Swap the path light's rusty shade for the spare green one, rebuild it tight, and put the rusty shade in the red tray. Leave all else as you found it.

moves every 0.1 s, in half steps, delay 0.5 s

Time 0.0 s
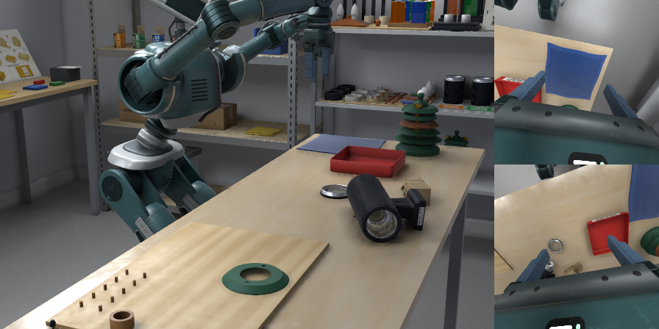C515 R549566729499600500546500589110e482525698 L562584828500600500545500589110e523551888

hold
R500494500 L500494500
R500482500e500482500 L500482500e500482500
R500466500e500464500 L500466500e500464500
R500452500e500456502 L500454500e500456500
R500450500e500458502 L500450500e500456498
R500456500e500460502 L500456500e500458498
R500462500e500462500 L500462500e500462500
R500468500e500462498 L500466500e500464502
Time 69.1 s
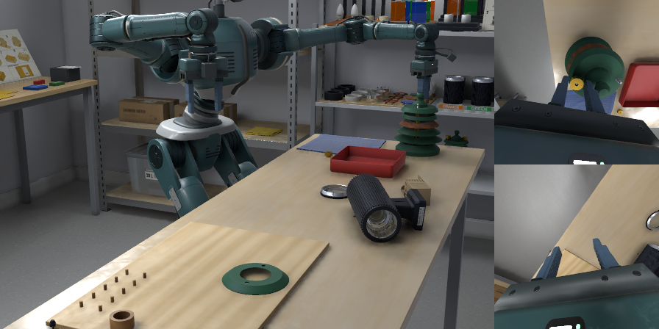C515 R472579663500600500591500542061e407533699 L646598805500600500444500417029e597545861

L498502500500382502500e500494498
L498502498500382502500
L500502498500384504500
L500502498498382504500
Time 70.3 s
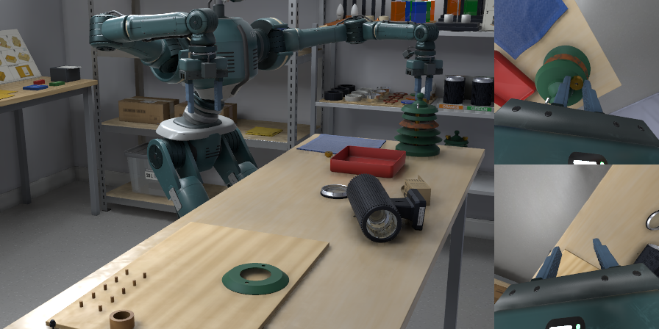C515 R472578663500600500591499542061e407533699 L646598805500600501588500548024e597544861

L502500500498382500500e500496502
L502500500498382500500
L502500500498382500500
L502500500498382500500e500496500
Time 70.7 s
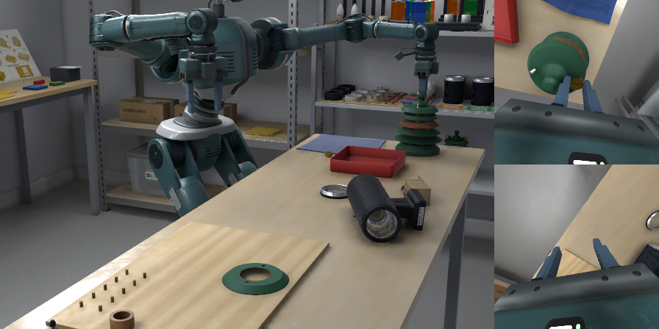C515 R472579663500600500591499542061e407533699 L646598805500600500516500599024e597543861

L502500500500382500500
L502500500500384502500
L502500502500384502500e500496498
L502500502500390500500
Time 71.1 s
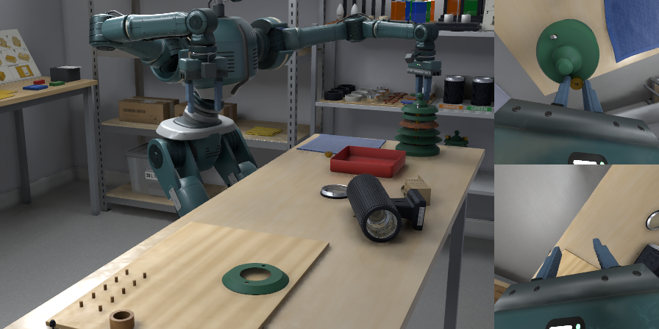C515 R472579663500600500591499542061e407533699 L646598805500600500433500574024e597543861

L500500502500432500500
L500500502500474500500
hold
hold
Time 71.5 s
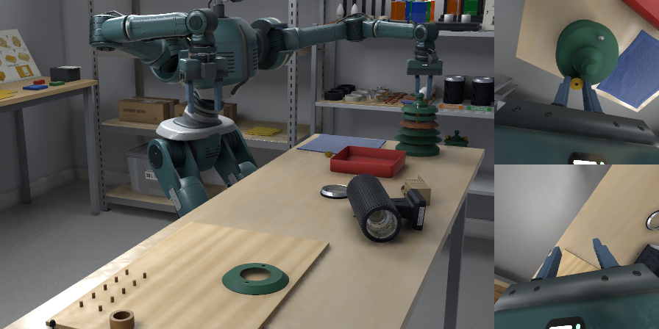C515 R472579663500600500591499542061e407533699 L646598805500600500401500483024e597542861

L500500500500550500510
L500498500500600500506e498498502
L500496502500618498500
L500496500500618498500
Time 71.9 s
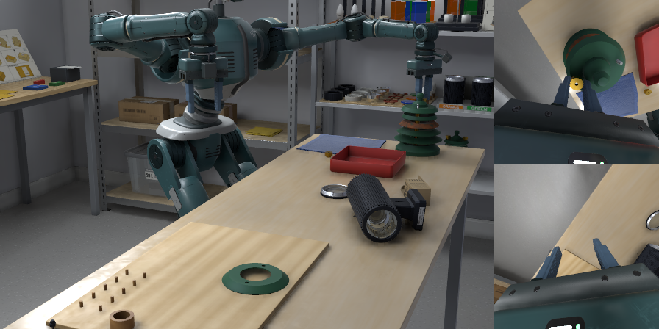C515 R472579663500600500591500542061e407533699 L646598805501600500411501454024e597542861

L500498500500618500500
L500500498500618500500e500500498
L500500498500616498500
L500500500500618498500
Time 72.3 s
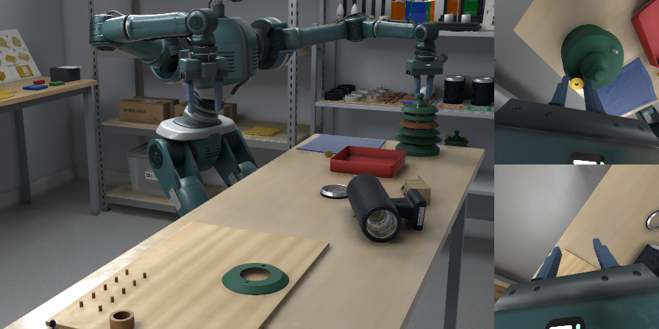C515 R472579663500600500591500542061e407533699 L646597805501600500401501512030e597542862

L500502502500618498500e500498500
L500500500500618498500
L498498498500616498500
L500502500500616498500
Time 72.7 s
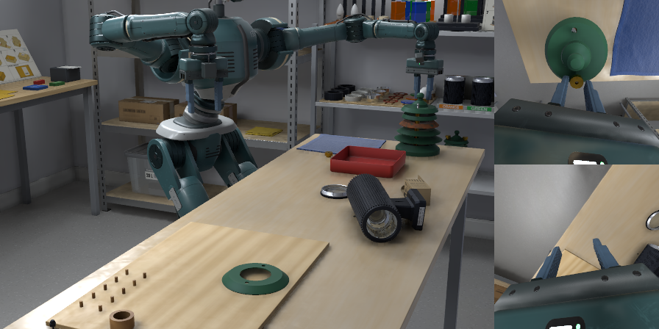C515 R472579663500600500591500542061e407533699 L646597805500600499438501579030e597543861

L500502500500618498500e500500500
L500500500502618498500
L500498498502618498500
L500502500500616500500
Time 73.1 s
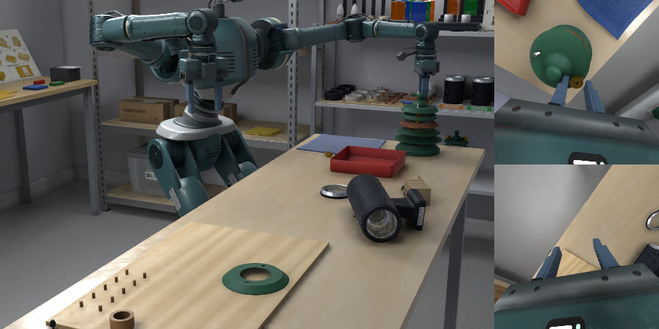C515 R472579663500600500591500542061e407533699 L646597805500600499523501597030e597543862

L500502502500618500500e500500500
L500500502500616498500
L500498498500618498500
L500500500500618498500e500500500
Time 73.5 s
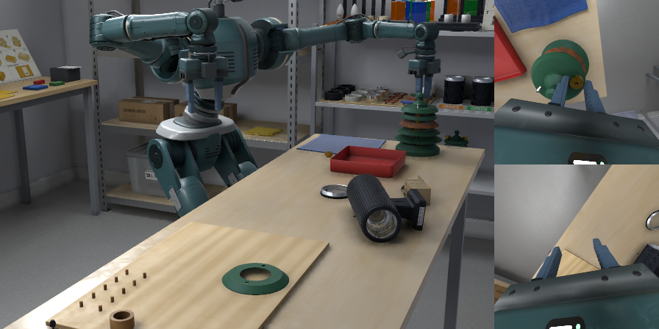C515 R472579663500600500591499542061e407533699 L646597805500600500590500543030e597544861

L500502500500620498500
L500500500500618498500
L500502500500616500500e500498498
L500504500500616498500
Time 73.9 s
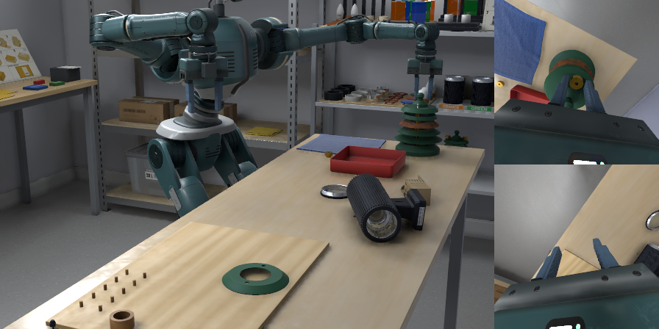C515 R472579663500600500591499542061e407533699 L646597805500600500590500456030e597545861

L500502500500616498500
L498506502502610500500
L500504500500570500500
hold
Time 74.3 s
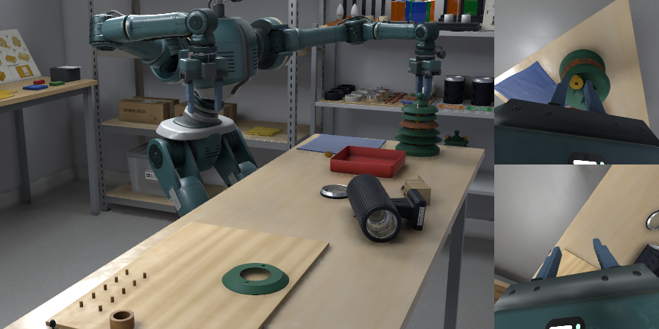C515 R472579663500600500591500542061e407533699 L646598805500600500521501402030e597545861

hold
hold
L498504500500450502484e500494498
L498502500500400502500
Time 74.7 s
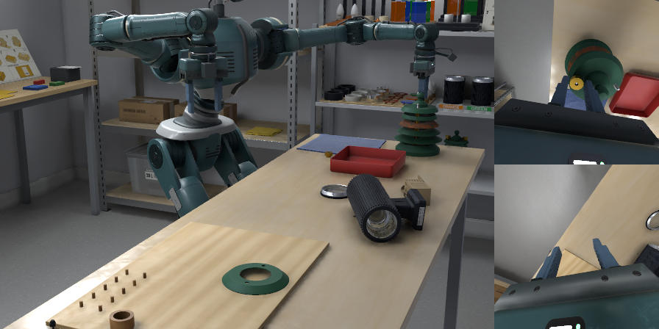C515 R472579663500600500591500542061e407533699 L646598805501600501443501418030e598546861

L500502500502384502500
L500500500500384502500
L500500500500384502500e500492498
L500500500500382502500
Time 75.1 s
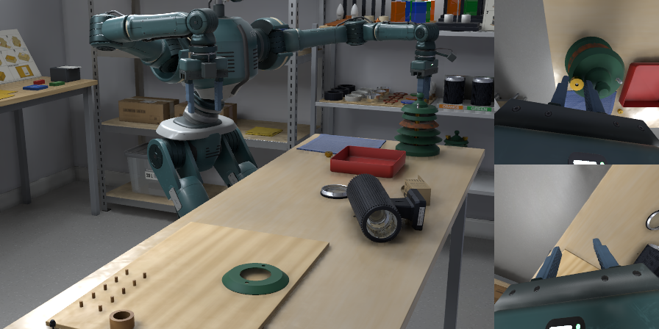C515 R472579663500600500591500542061e407533699 L646598805500600500444500417030e597545861

L500500500500382502500
L500500500500384502500
L500500500500382502500e502496496
L500500500500384502500
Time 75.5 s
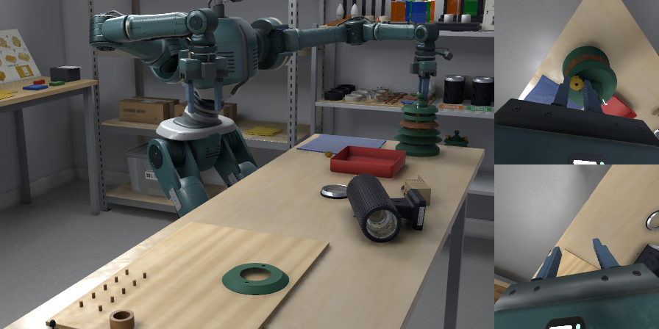C515 R472579663500600500591500542061e407533699 L646598805500600500528500404024e597545861

L500500498500382502500
L500500498500382502500e500492496
L500500498500384502500
L500500498500384502500
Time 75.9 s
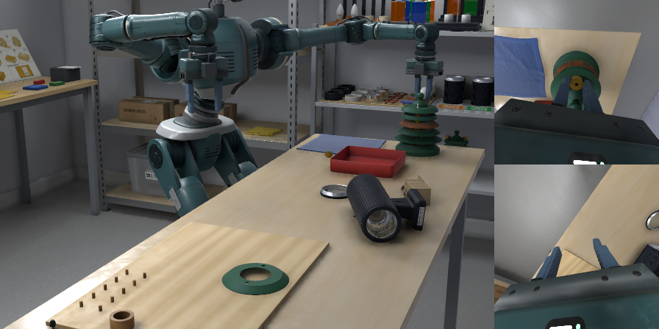C515 R472579663500600500591500542061e407533699 L646598805500600500592500462024e597545862

L500500500498382504500
L502500500498382502500
L502500500498380502500e500494500
L502500500498382502500
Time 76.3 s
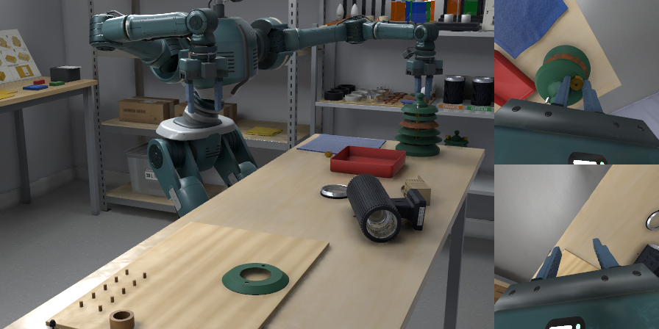C515 R472579663500600500591499542061e407533699 L646598805500600500582500558024e597544862

L502500500498382502500
L502500500498384502500e500496500
L502500500498384500500
L502500500500380500500
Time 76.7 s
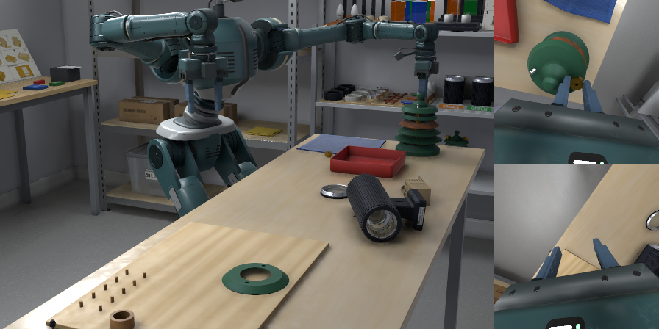C515 R472578663500600500591499542061e407533699 L646598805500600500505500600024e597543861

L502500500500382500500e500496498
L502500500500382500500
L502500500500384500500
L502500500500392500500e500496498
